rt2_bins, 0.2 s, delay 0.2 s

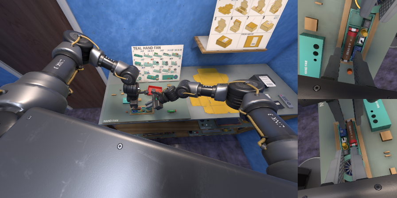R 421 116 93, -23 69 -68, 95 32 1, 13. L 410 198 80, 1 0 -100, -95 -32 -1, 22. Base. Head 15 59. Camera 111 15 722, 50 14 -85, 27 -96 0

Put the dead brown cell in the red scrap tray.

0 128 128 128 128 128 128 224 128 128 128 128 128 128 203 128 128 128 128 128
